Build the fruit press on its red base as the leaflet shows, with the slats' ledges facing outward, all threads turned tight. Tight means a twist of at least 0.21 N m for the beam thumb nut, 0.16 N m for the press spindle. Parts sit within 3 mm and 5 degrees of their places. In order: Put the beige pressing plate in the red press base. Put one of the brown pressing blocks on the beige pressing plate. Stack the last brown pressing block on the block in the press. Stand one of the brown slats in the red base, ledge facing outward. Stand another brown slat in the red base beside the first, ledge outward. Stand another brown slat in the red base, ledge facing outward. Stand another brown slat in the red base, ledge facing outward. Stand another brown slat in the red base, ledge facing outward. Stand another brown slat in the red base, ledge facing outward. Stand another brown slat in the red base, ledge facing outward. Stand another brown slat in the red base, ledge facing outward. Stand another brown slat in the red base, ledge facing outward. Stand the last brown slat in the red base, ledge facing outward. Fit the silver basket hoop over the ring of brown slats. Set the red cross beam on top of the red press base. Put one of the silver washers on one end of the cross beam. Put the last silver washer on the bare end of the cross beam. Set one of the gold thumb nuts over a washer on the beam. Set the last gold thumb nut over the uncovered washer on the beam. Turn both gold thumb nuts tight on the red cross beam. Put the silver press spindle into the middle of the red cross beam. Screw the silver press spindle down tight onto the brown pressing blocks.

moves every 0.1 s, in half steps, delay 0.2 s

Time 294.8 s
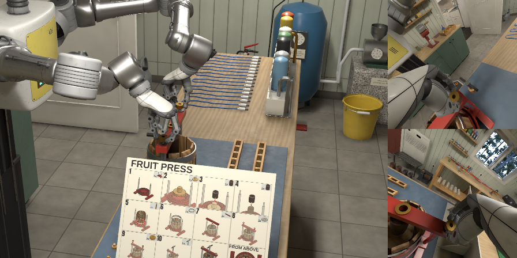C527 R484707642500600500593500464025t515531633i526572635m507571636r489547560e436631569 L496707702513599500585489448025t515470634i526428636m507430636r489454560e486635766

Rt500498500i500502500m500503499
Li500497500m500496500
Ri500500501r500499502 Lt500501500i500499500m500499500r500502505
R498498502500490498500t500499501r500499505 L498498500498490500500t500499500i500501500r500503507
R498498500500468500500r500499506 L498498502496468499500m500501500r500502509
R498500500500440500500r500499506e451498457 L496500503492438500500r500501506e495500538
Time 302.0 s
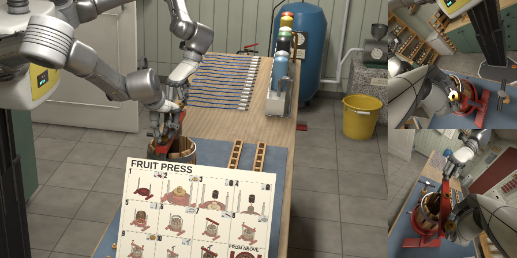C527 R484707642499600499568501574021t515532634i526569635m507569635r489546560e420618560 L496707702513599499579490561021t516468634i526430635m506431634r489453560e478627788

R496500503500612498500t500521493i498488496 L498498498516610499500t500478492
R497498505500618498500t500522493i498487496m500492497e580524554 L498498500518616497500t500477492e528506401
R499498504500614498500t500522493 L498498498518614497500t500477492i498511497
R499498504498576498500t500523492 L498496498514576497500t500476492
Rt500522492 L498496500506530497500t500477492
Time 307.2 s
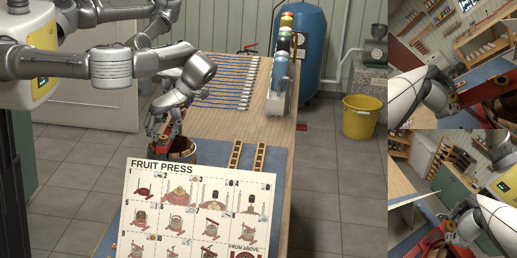C527 R485707642500600500401500485030t515527634i526574636m507574635r489543571e453633590 L495707702513599499401513502031t515473634i526426635m507426635r489456571e480648789

Rt500501500i500497500m500498500 Lt500498500i500502500m500502500
Rt501504500i500494500m500496500 Lt501495500i500505500m500505500
Rm500496500
Ri500499499m500501500 Lt501496500i500504500m500504500
Ri499497499m500499500 Lt501490497i499504499m500504498r500500499
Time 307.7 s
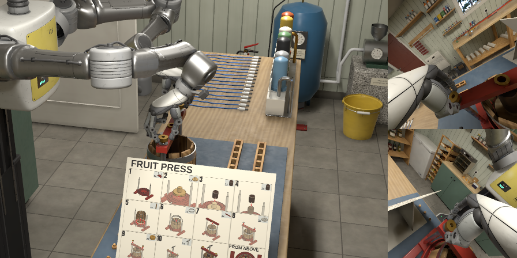C527 R485707642500600500401500485025t515530634i526571636m507572635r489543571e453633590 L495707702513599500401513502025t515470634i526429635m507429635r489456571e480648789

R498498500t501516496i498490497m500492497r500500498 L498500500t502475491i498511496m499512494r500500497
Rt503530489i497482495m499484494r500500497 Lt504465485i497516494m499516492
Rt503528490r500500497 Lt503468487i498515495m499515493r500500497
R498498500500506500500t502525491i498485495m500487495r500500497 L498498500500506500500t503467486i498516494m499517493r500500497
R496498501500528500500t502523492i498486496r500500497e495494493 L500498502504528499500t503469487r500500497
R496500499500554500500t501521493i498487496m500489496r500500497 L500500502508554498500t502476492i498511497m500513496r500500497
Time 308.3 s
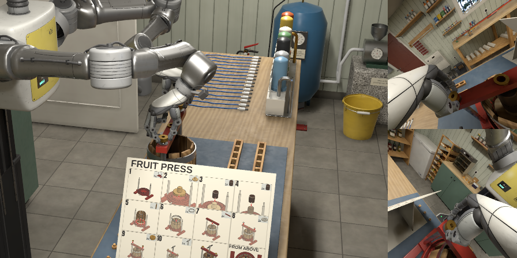C527 R485707642500600500401500485020t516533634i526568635m506570635r489543568e453633590 L495707702513599500401513502020t516467633i526431635m507430635r489456568e480648789

R496500499500586500500t501519494i498489497m499490497r500500497 L500500502512584500500t501478493i498509497m500511496r500499497e457468582
R498500498502608500500t501517494i498491497m499492497r500501497e460494441 L501500504515608501500t501477493r500499497
R498500498502618498500t501517495r500501497 L501500504514618499500t501477492r500499497
R498498498502614500500t501516495m500493497r500501497e439484428 L499500504512616500500t501479493i499508498m500509496r500499497e457432543
R498498498502602500500t501518495r500501498 L500500502512602500500t501480493i499507498
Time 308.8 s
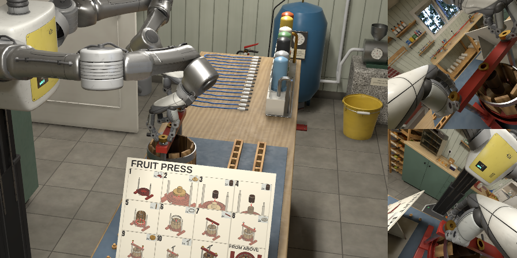C527 R485707642500600499414500551021t516532634i526568635m506570635r489544563e444630578 L495707702513599501425509565021t515468634i526432634m507431635r489455563e469639807

R497498496502588500500t501519494m500492497e446476452 L500500502511588502500t501478493i498509498m500511496r500499499
R497498496502578500500t501519494i498490497r500502499 L500500500509578502500t501476492m499511496r500499499
R498498498502564498500t501519494 L502498502508564500500t502474491i498511497m499512495e510392427
R496498499502554498500t501519494 L504498501508550498500t501474491e513440442
R498498498502548498500t501519494i498489497 L504500501508546498500t501475491i499511497m500511496e519504472
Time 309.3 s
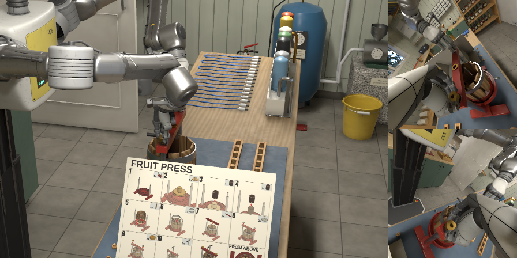C527 R484707642499600499481500598021t516532634i526568635m506570635r489546561e430623566 L495708702513599500498501600021t515468634i525432635m507431634r489454560e467613800

R498500500500548500500t501519494m500491496 L502498502508548498500t501476492i498510497
R498500500500542500500t501518494e485454507 L500498502506544501500t501477492m500510497
R498498500500532498500t500517495 L500500500506534501500t501478493i498509498
R496498501500524498500t500517495m500491497 L500500500506526499500t500479493i499508498m499509497
R498498500500522498500t500517495 L500498500506524499500t500480494
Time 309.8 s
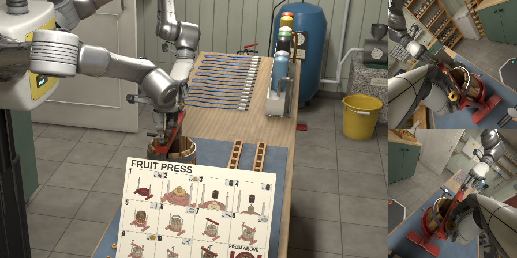C527 R484707642500600500522500597021t516532634i526569636m506570635r489547560e425612566 L496708702513599499538496592021t515468634i525432635m507431634r489454560e471618797

R498500498498522500500t500517495i499490497m500492497 L500498500504522499500t500481494i499507498m499508497
R498500498498522500500t500516495e506458529 L500498500504522499500t500482494
R502500498498522498500t500515495e506460531 L500498500504522499500t500482494m500507498
R502498498500522498500t500515495i498491497e506464529 L500500498506522499500t500483494
R493500503500520500500t500514496m500493498e497506494 L500500498506522499500t500481494m500508498
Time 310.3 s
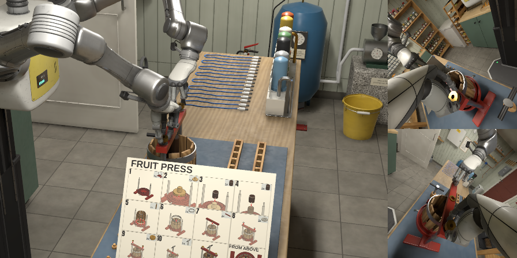C527 R484707642500600500542500591021t516532634i526568636m507570635r489547560e425601572 L496707702513599499556494583021t515468634i526431635m506431634r489454560e473622795

R494500501500520500500t500515496e484556450 L502500498504522499500t500480493i498508497m500509497
R495500497502522500500t500518495i498491497m500492497 L500500498504522499500t500478493i498509498m500510497
R494500499500540500500t501519494 L500500498508540498500t500477492i498510497
R494500501498566500500t500518495i498490497 L500500498512566498500t500475491i498511497m500511496e531518441
R496500499500588498500t500517495 L500500498514586497500t500476491
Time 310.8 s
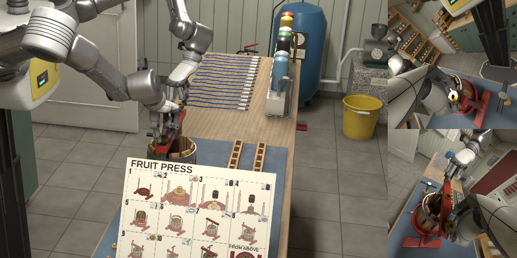C527 R484707642499600500559500580021t516532634i526568635m507570635r489547560e421613562 L496707702513599499572491569021t515468634i525431635m507431635r489454560e476624790

R496500499502604498500t500517495e523570493 L500500498514602499500t500476492e535514408
R496500501502614498500t500516495i498489497 L500500498516614499500t500476492i499510497m500510497
R498500500500618498500t500515495e580524554 L500500498518618497500t500476491e525502397
R498498500498612498500t500515496 L499500496518610497500t499477492i499509497m500509497e517492407
R496498501496572499500t500515496i498490497m499491497 L500498498512572498500t499478493i498508498
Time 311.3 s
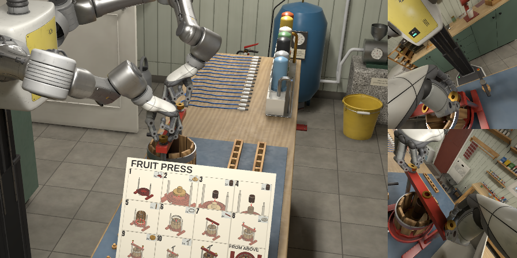C527 R484707642500600501600500506021t516533634i526569636m507571635r489547560e429628563 L496708702512599498599487489021t515468634i526432635m507431634r489454560e484627770

R496498501496528501500t500515495 Lt499479493m499509498
Rt500515495m499492497 Lt499479493
Rt500514496 Lt499479492
Rt500510497i499493498m500494498 Lt499484495i499507498m500507498
Rt500503499i500498499m500498499 Lt500495498i500502499m500503499
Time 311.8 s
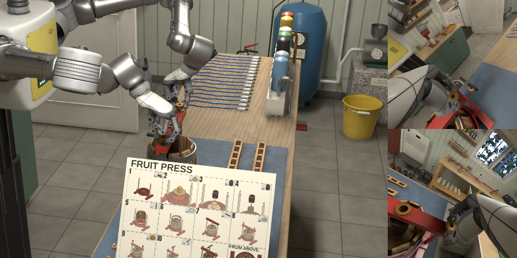C527 R484707642500600500593500464021t516532634i526568636m506570635r489547560e436628570 L496707702512599500585489449021t516468634i525431635m506430634r489454560e485626763

Rt500499500i500501500m500501500 Lt500501500i500499500m501500500
Lm500499500
Rt500499500i499501500m500501500 Lt500501500i500499500
Rt500499500 Li500499500m500499500
Rt500497500i500502500m500503500 Lt500503500i500497500m500498500
Ri500503500 Lm500497500
Rm500502500 Lt500502500
Ri500501500m500499500 Lt500501500m500499500r500501502
R498498500500496500500i500501499r500498505 L496500501500498500500t500501500r500501505
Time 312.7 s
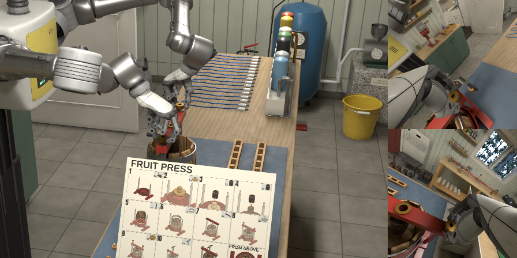C527 R484707642500600500593500464030t515528634i526573636m506575636r489547560e437628570 L496707702513599500585488449030t515472634i526426635m507426634r489454560e485626763

R498498500500476500500m500499500 L496500503498478498500m500501501r500503507e499500506
R498500500500452500500r500499506 L496500503494452499500r500502507
R496500501500420500500r500499506 L498498502488420500500r500501506e492500551
R496500499500394500500r500499505 L498498502486396501500r500500504
R496498499502382500500r500499504e430472457 L497496505484384501500e474496589
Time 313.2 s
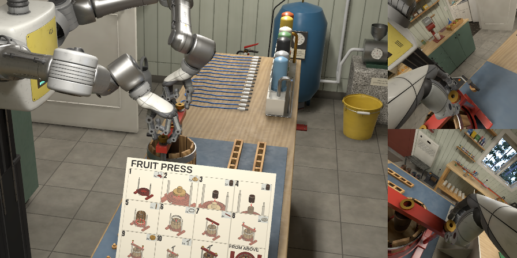C527 R484708642500600499599500488030t515528634i526575635m506574636r489545566e429628563 L496708702514599500595487471031t515473634i526426635m507426635r489457568e484625768

R498498500502386500500t500499501 L497498505484388501500
R500494502504418499500 L499498506486418501500e473490568
R500494502504450499500 L499498504490450500500
R500496500502468500500 L498498502494468499500r500500501
R498500498500472500500 L498498498494472499500
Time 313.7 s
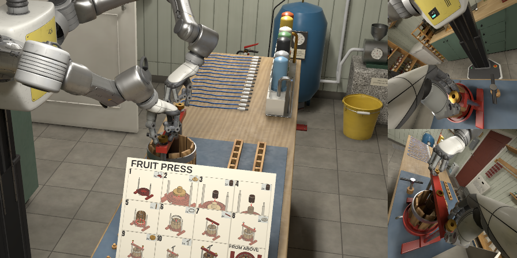C527 R484707642500600499573500569031t515527635i526575635m506574636r489544571e419618559 L496708702513599500583489555031t515473634i526426635m507426635r489457571e477623787

R496500499500472500500 L496498501494472501500
R496498501500470500500 L494498503496472501500
R500496502500472500500e535416575 L496498503496472499500e490488512
R502496500498474498500 L496498503496472499500
R499500504498464500500e515534491 L496498503494464499500
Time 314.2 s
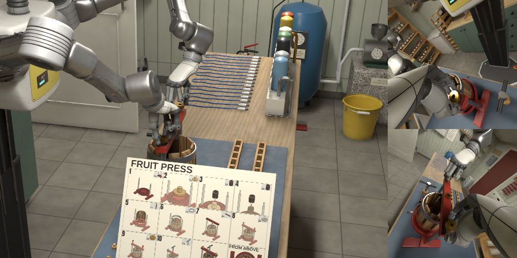C527 R484708641500600500551500586031t515527635i526575635m506574636r489544571e424603570 L496708702513599500565491576031t515473634i526426635m507426635r489457572e474620792

R493502503498452502500 L496500501494454499500
R491498498500446502500 L499500496494448499500e481462508
R495498495500446500500 L497500496494446499500
R496498499500450502500 L498498500492450500500
R496498503500456502500 L497496505494458499500
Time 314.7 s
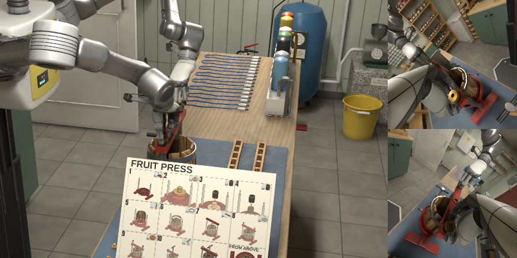C527 R484707642501600500515500599031t515527635i526575635m506574636r489544571e426617564 L496708702513599501531495595031t515473634i526426635m507426635r489457572e469611795

R497498505500462500500e527528513 L493498503494466499500e494502511
R498500502500466500500 L490500500494468501500e499558547
R500498502498468500500 L494502503494466499500e501582557
R500500502498466500500 L498500502494466499500
R498500500500466500500 L500498500494466499500
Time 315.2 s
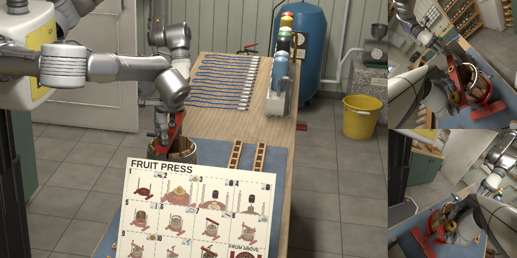C527 R484707642500600501478500598031t515527635i526575635m506574636r489544571e431625566 L495708702513599501496500600031t515473634i526426635m507426635r489457572e467615801

R496500499500450500500 L498500498494450499500
R498498498498420500500e557530550 L496500499490418500500
R498500502498396500500e571526572 L496500501485394499500
R501498504498384500500 L500500500483386497500
R501498504498382500500e564510585 L500498498483384497500e557562426
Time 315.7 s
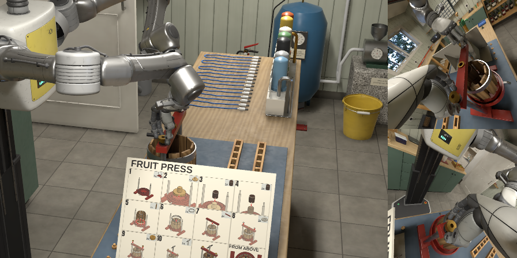C527 R484707641501600501432500573031t515527635i526575635m506574636r489544571e442631575 L495708702512599501446506584031t515473634i526426635m507426635r489457572e468635808

R498500500498382500500e555498583 L495498497484382499500e562544398
R496498499496404501500 L493498495489404498500e553520398
R496498499496448499500 L493498495498448498500
R496498499498484498500
L496498499502498500500
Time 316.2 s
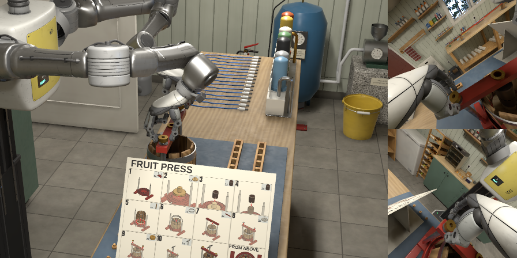C527 R485707642500600501401500487031t515527635i526575635m506574636r489544571e453631590 L496708702513599498401513504031t515473634i526426635m507426635r489457572e480644789

hold
hold
hold
Rt501503500m500498500 Lt500499500i500501500m500502500
Rt501506500i500497501m500494500 Lt501496500i500505500m500505500
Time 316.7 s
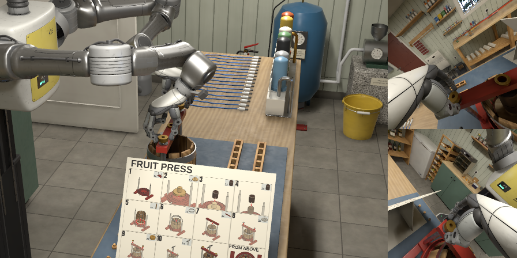C527 R485707642500600500401500485031t515527635i526575635m506574636r489544571e453631591 L496708702513599499401513501031t515473634i526426635m507426635r489457572e480644788

Lm500505500
Ri500496500 Lt501496500i500505500m500504500
Rt501505498m500497498 Lt500496499i499502499m500503499
Rt501516495i499493498m500493497r500500498 Lt501482495i498509497m500509496r500500497
Rt502522492i498491497m500490495r500500497 Lt503470489i498514495m499514493
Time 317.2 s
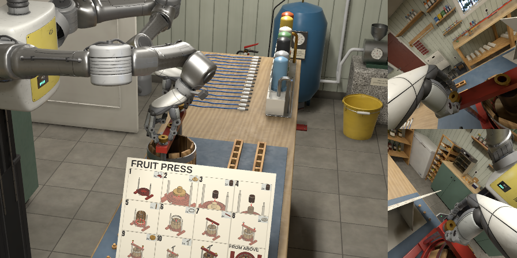C527 R485707642500600500401500485023t515531634i526571635m506570636r489544571e453631591 L496708702513599500401513501023t515470634i526430635m507431635r489457572e480644788

Rt501517495i499493498m500492497r500500497 Lt503468488i498516495m499515493r500500497
Rt501516495m500492497r500500497 Lt503468488i498516495m499515494r500500497
Rt501517495i499492498m500491497r500500497e504522497 Lt503469488r500500497
Rt501517495r500500497e502546489 Lt503471489m500513495r500500497
Rt501517495m499492497r500500497e502562487 Lt502475491i498513496m500511495r500499497
Rt501516495i499493498r500501497e502566491 Lt501479493i498511497m500509496r500499497
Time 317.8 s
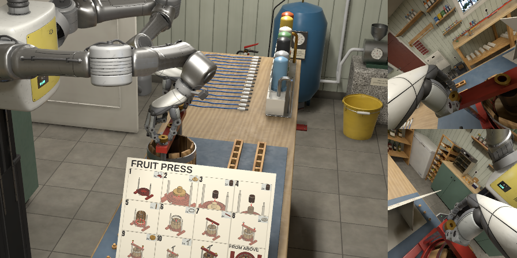C527 R485707642500600500401500485021t516533634i526571635m507569635r489544566e453636589 L495708702513599500401513502020t516468634i526431635m506433635r489456566e480644788

R498498498500514500500t501515495i499494498m500493497r500501497e498562488 L498498498502514500500t501482495i499509498m500508497r500499497
R498500498500538500500t501514496r500501497 L498498498506538499500t500485496i499508498m500506498r500499497
R497500496500568498500t501514496r500501498 L498500498510568498500t500487496i499507498m500505498e468478563
R497498496500596498500t501516495i499493498m499492497 L496500501512596500500t500489497i499505498m500504498r500499498
R497498496502614500500t501521494i498491498m499490497r500502499 L496500501515612501500t500490497r500499499
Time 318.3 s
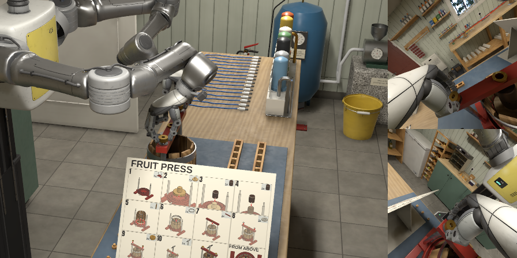C527 R485708642500600500400500503021t516533634i526571635m507569635r489545561e450647583 L496708702513599500403513520021t515469634i526431635m507432635r489455562e477641795

R497498494502618500500t502524492i498490497m499489496e438492424 L498500500515618501500t500487497i499507498m500506498e450440559
R495498495502610500500t502524492 L498498500513610502500t501481494i499511497m500509496
R495498497502596500500t501522493 L496498501510594500500t501476492i498513497m500511496
R495498497502584500500t501520493m500490496e443482448 L496498499508582500500t501476491i498513496e500390449
R495498497504566499500t501519494i499491497m500491496 L496498499508564500500t501476492i498513496m499512496
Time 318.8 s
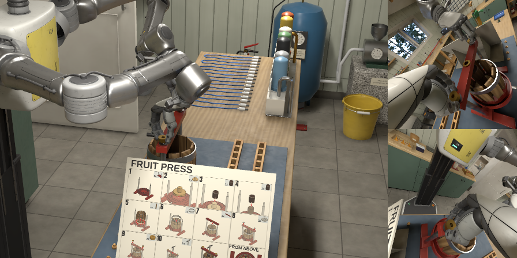C527 R485708642500600499446501584020t516533634i526571635m506569635r489547560e435645566 L496708702513599501462504593021t516468634i526431635m507432635r489454560e467625807

R496498499504546497500t501518495i499491498 L496498499506542501500t501477492m499511496e507388411
R496498499502532498500t500517495 L500496500506528501500t501478493i498511497m499509497e505408409
R496498501500526500500t500517495m500491497 L503498504506524499500t501480493i499509497m500507497e504444436
R496498501500526500500t500516495i498491498 L498498502506524497500t500483495i499508498m500506498e510496478
R496498501500526500500t500515496i498492498m500492497 L496498501506526499500t499487496i499508498m500505498
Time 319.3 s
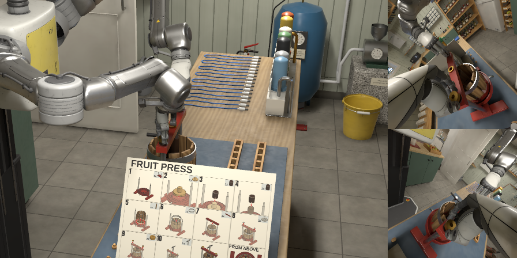C527 R485708642500600500490500600020t516534634i526571635m506569635r489547560e427641559 L496708702513599499507500600020t516468634i526431635m506433635r489454560e467601790

R496498503500524500500t500513496i499493498m500492497 L496498501506526501500t499488496
R496498501500524498500t500512496 L496498501506526501500t499488497m500504499
R496498499500526498500t499510497i499495499m500495498 L496498501504526499500t499489497
R496500499500536498500t499509498i499496499 L496498501506534499500t500486496i498509498m500505498e518540499
R496500499500556500500t499511497i499494499m500493498 L498498502510554500500t500485496
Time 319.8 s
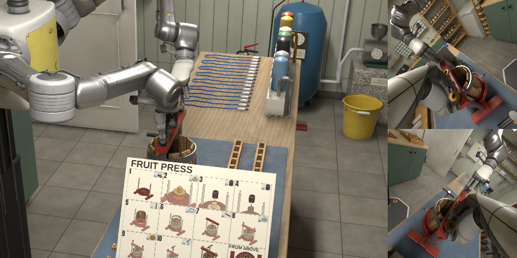C527 R485708642500600500513500599021t516533634i526571635m506569635r489547560e422638556 L496708702513599500530496595021t515469634i526431635m506433635r489454560e470611794

R496500499500572500500t500515496i499492498m500492497e475486487 L498498500512572500500t499486496i498508498e536552466
R496500501500582500500t500514496 L498500500512582500500t499487496
R494500501500586498500t499513496 L498500500512588500500t499488497m500504499e538532435
R494498503502590498500t499512496i498493498m500493497 L498500500514590499500t499489497i499508498
R496500503502600498500t499511497 L498498500516600499500t499487497e535520416
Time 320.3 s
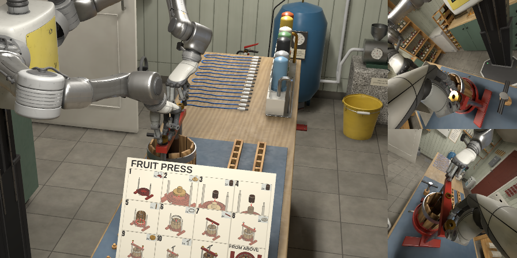C527 R484708641499600499566501575021t516533634i526571635m507569635r489547560e417639553 L496708702513599499577490563021t515468634i525430636m506433635r489454560e477622786

R496500503500612498500t499511497 L500500502518610499500t499487496e532512402
R497498505500618498500t499514496i499492498m500492497 L500500502518616497500t499488496i499507498m501503499
R499498504498616498500t500516495e593530571 L500500500518614497500t499490497i499506498m501502499e517498407
R499498504498580498500t499516495 L500498502514580497500t498490497
R498498502496536499500t499516495 L500498502507534497500t499487497i499508498m500504499e503492465
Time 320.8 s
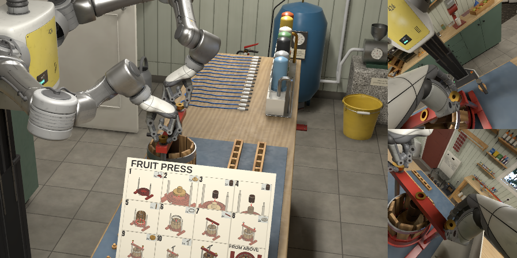C527 R484708642500600501599500489021t516533634i526571635m507569635r489547560e431652562 L496708702512599499595488472021t515469634i526430635m507433635r489454560e484624765

Rt499516495 Lt499482494i498511497m500507498
R498498502t499515495 Lt500480494i498512497m500508498
Rt499513497i499494499m500494498 Lt499484495i498510497m500507498
Rt500505499i499498499m500497499 Lt500493498i500504499m500502499
Rt500499500i500501500m500501500 Lt500501500i500499500m500499500
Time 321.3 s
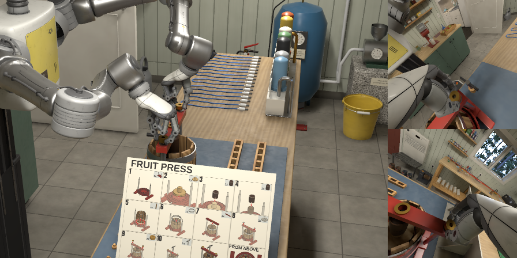C527 R484708642501600500593499464021t516532634i526571636m507569635r489547560e435652565 L496708702513599500585489448021t515468634i526430636m507433635r489454560e484623761

hold
Ri500501500m500501500 Lt500501500i500499500m500499500
Rt500500499i500501500m500501500 Lt500501500i500499500m500499500
Rt500498500i500502500m500502500 Lt500502500i500498500m500498500
Rt500497500i500503500m500503500 L500500502t500503500i500497500m500497500
Ri500502500 Lm500497500
Rm500502500r500498504 Li500499500m500497500
Rt500499500i500499500r500499505
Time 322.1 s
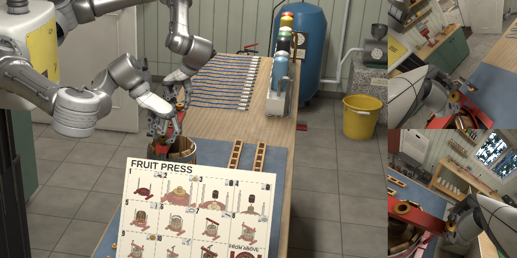C527 R484708642501600500593499464029t515528634i526575635m507573635r489547560e435652566 L496708701514599500585488449030t515472634i526425636m507428635r489454560e484623761

Rr500499506 Lm501500500e504516499
Rr500499506 Lm500500501r500501504e506532509
R498498502500498500500r500499505 Lm500500501r500501506e509546513
R498498502500482500500r500498504 L498498502498484500500m499500500r500501506
R498498500500460502500 L498500502494460501500i500501499r500501506
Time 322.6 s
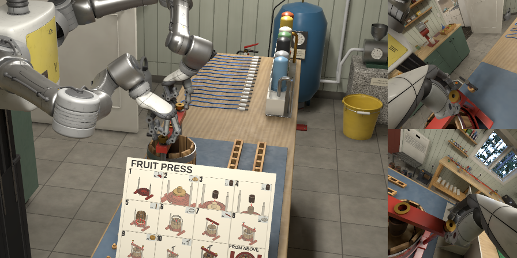C527 R484708642501600500593499464030t515528634i526574635m507574635r489545569e435652565 L496708702514599500585488449031t515473634i526425636m507426636r489455564e485628763

R496500499500430502500r500499502 L496500503490428500500r500501505
R496498499500402500500e423472442 L496498503485402499500r500501504e485502570
R496498499502386500500 L496498503484390499500
R498496500502384500500 L497496505484386501500e471492589
R500496502504396499500e473428489 L497498505484396501500
